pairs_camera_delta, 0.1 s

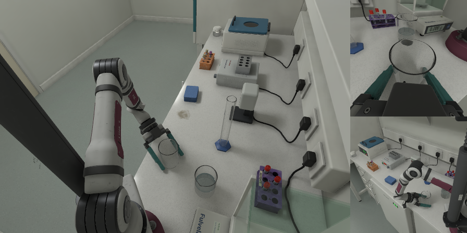R -13 164 732, 56 83 -4, -76 50 -41, 80. Camera 658, -7 -69 -72

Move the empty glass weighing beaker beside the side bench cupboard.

position x=+0 y=+0 z=+0 grip=-1
